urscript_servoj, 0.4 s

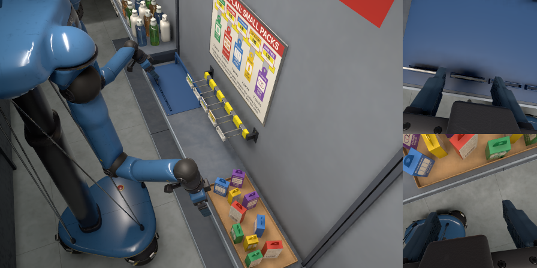R joints 45 2 122 11 -111 -34, 377 -459 987, 29 -3 -96, -10 -99 0, 94. L joints 47 -1 97 21 -74 -46, 432 474 852, 50 2 -87, 5 -100 0, 69. Torso joints 751. Base. Camera 141 -951 1988, 26 60 -76, 94 -35 4
servoj([0.7933, 0.0314, 2.1348, 0.1982, -1.9310, -0.5997]) # right
rq_move(0) # right
servoj([0.8117, -0.0190, 1.6859, 0.3695, -1.2935, -0.8006]) # left
rq_move(68) # left
set_torso([0.751])
set_base([0.000, 0.000, 0.0000])

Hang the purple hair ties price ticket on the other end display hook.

servoj([0.8066, -0.0070, 1.5791, 0.3791, -1.2033, -0.8325]) # left
set_base([0.000, 0.000, 0.0001])
